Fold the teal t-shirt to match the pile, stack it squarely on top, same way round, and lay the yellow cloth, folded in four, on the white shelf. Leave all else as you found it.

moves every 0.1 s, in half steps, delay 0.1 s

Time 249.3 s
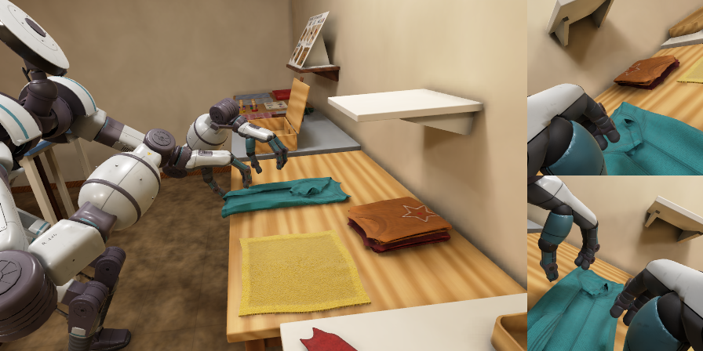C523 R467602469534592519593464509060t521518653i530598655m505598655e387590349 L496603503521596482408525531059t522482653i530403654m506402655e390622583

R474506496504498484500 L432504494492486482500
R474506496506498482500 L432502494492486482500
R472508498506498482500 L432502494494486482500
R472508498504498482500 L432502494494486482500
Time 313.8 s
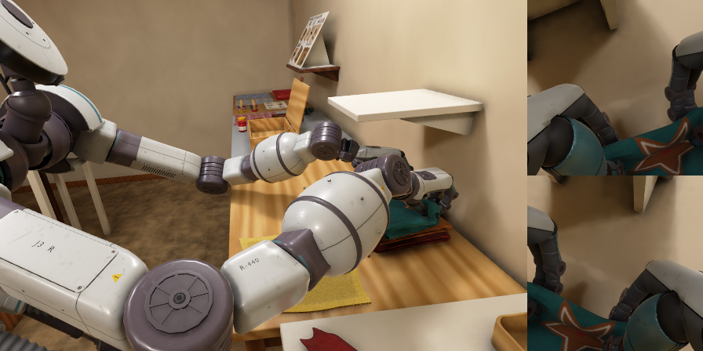C523 R594603422531589533590461521005t522547653i530571655m506573654e471575317 L588605449543589483410539480005t522453653i530429654m506426653e446608505

R504500504500500504500t500506498i500495498 L506502504t500494498i500505499m500502500
R506500502t499500499i500499499m500499500 L504500502500500502500t500501500i500500499m500500501
R506498502t499494500i500504500m500503500 L504498500t499506501i500496500m500498501
R506498500t499496500i500503500m500501500 L504498500i500497500m500499500
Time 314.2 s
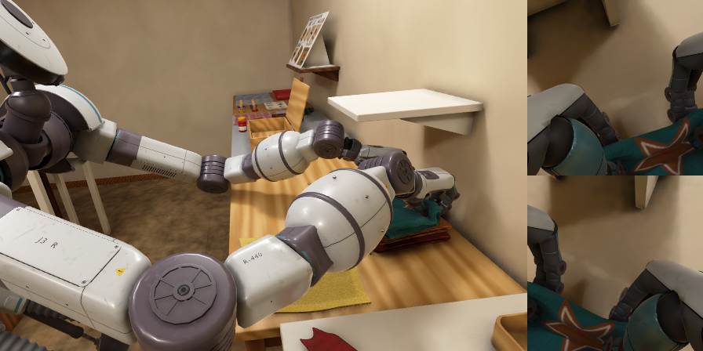C523 R595603422529590533591463521007t522545653i530572654m506573654e472574319 L589605449541590483410537479007t522454653i530428654m505426654e447607504

R506496500t499493500i500506500m500504500 L506498500t499508500i500494500m500496500
R506498500t499495501i500503500m500502500 L506498502t499504500i500498500m500499500
R504498502t499492501i500505500m500505500 L506498502t500504500i500496500m500496500
R504498502i500502500m500502500 L504498502t500501500i500499500m500498500
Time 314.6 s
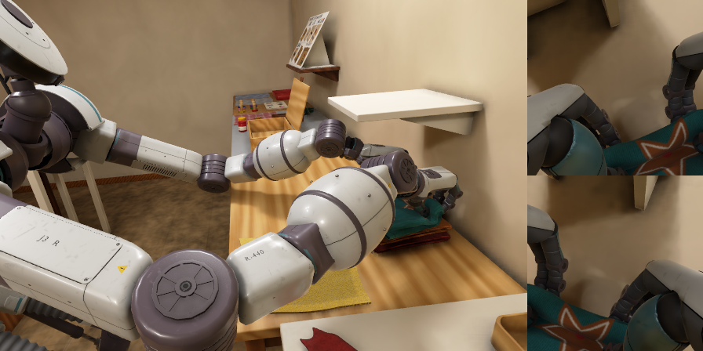C523 R596602422529590533591463521018t521538653i530577654m506577654e472574320 L590605450541590483409537479018t521462653i530423654m505423654e448606504

R504498502t500492500i500505500m500505500 L504498500t500504500i500496500m500495500
R504498502t500496500i500501500m500502500 L504498500t500501500i500499500m500499500
R506498502t501494499i500504500m500504500 L506498500t500504500i500496500m500496500
Rt501497500i500502500 L506496502t500502500i500498500m500499500
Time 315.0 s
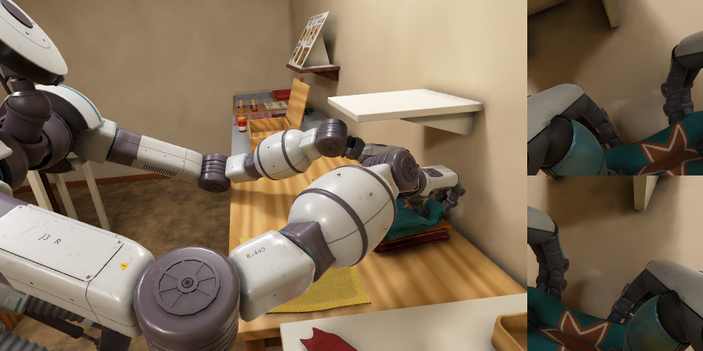C523 R597602423529590533591463521029t521532653i530581654m506581654e473574321 L591604450541590483409537479024t521464653i530420654m505420654e449606503

R504500500t501496500i500505500m500505500 L506496502t500505500i500495500m500495500
R504500500t500497500i500506500m500506500 L504498502t500507500i500493500m500493500
Rt500497500
R502500502
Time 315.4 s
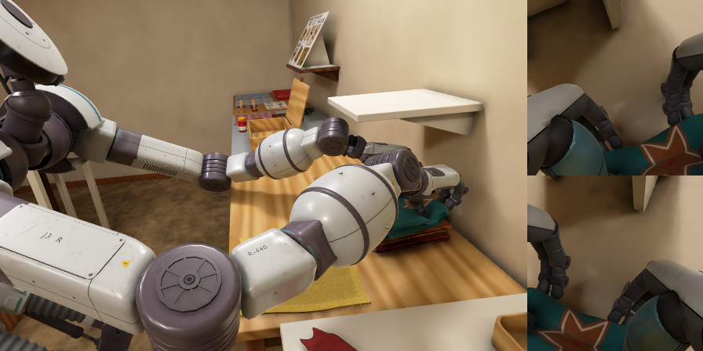C523 R598601423529590533591463521039t522528653i530587654m506587654e473573322 L592604450541590483410537479036t521470653i530414654m505413654e449605503

hold
R500500500
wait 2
R500496500500500498500 L500496500500500498500
R500492500500500496500 L500492500500500496500
